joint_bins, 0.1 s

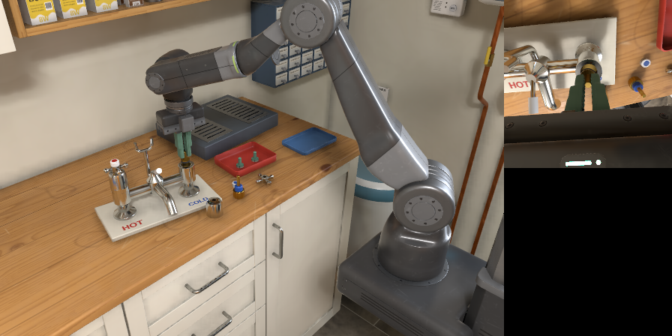R joints -28 43 64 0 73 39, 605 222 138, 0 0 -100, -19 -98 0, 9. Torso joints 484. Camera -264 785 708, 63 -58 -52, -68 -73 -2

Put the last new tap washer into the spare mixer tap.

128 128 128 128 128 128 1 128
